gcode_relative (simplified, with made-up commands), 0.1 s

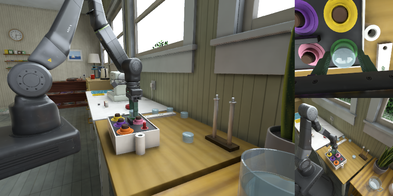R 438 -87 90, 0 0 -100, 35 94 0, 59. Base. Camera 13 -668 298, 65 73 -19, 74 -67 -1

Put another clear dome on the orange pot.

G91 G1 X0.0 Y-0.4 Z7.0
